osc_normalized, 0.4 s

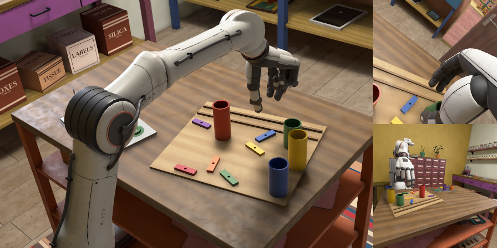R 723 -50 150, -1 1 -100, 100 -9 -1, 54, tips 21 29 177, 33 104 178, 9 104 178, -14 57 93, -30 56 84. Base. Camera -312 -599 902, 64 51 -57, 57 -82 -10

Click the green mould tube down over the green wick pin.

[0.090, -0.365, -0.133, -0.012, -0.005, -0.024, 0.20, 0.000, 0.000, 0.000, 0.000, 0.000, 0.000, 0.000, 0.000, 0.000, 0.000, 0.000, 0.000, 0.000, 0.000, 0.000, 0.000, 0.000, 0.000]
